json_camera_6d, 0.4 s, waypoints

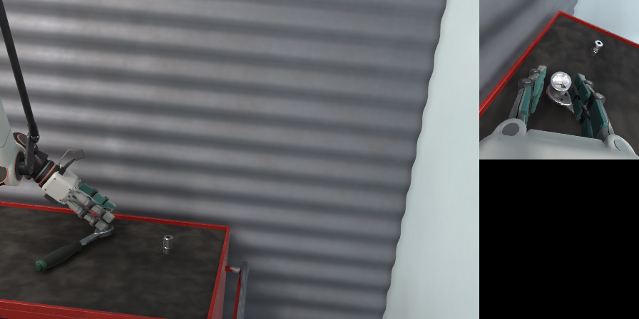R -344 137 1282, 72 61 32, 16 30 -94, 54. Camera 588, 9 -95 -29
{"arm": {"position": [-0.344, 0.137, 1.282], "rotation": [0.672, -0.731, -0.119, 0.162, 0.302, -0.940], "gripper": 0.054}}

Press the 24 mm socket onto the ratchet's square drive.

{"arm": {"position": [-0.355, 0.122, 1.275], "rotation": [0.673, -0.731, -0.117, 0.162, 0.300, -0.940], "gripper": 0.066}}
